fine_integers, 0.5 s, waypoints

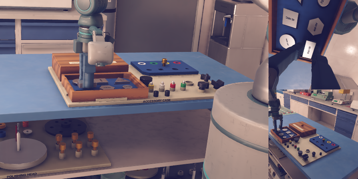R 259 516 57, 0 0 -100, -92 -39 0, 27. Base. Camera -906 343 455, 94 2 -33, 5 -100 8
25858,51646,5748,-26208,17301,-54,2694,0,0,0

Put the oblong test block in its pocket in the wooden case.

25670,51894,4716,-26206,17258,-7,1715,1,43,2
